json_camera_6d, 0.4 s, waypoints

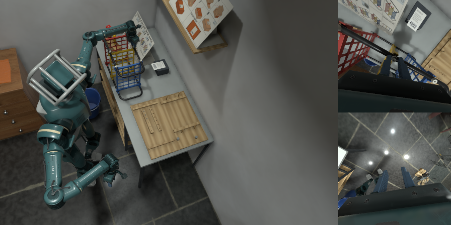R -328 395 1451, -14 70 70, -24 66 -71, 36. L -277 -533 2000, -2 40 92, 66 69 -29, 20. Base. Camera 1854, 14 -49 -86
{"right": {"position": [-0.328, 0.395, 1.451], "rotation": [0.961, 0.267, -0.076, -0.239, 0.658, -0.714], "gripper": 0.036}, "left": {"position": [-0.277, -0.533, 2.000], "rotation": [0.748, -0.601, 0.282, 0.664, 0.690, -0.288], "gripper": 0.020}, "base": [0.000, 0.000, 0.000]}

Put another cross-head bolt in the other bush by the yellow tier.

{"right": {"position": [-0.328, 0.395, 1.451], "rotation": [0.961, 0.267, -0.076, -0.239, 0.658, -0.714], "gripper": 0.036}, "left": {"position": [-0.271, -0.541, 1.983], "rotation": [0.748, -0.601, 0.282, 0.663, 0.690, -0.289], "gripper": 0.024}, "base": [0.000, 0.000, 0.000]}
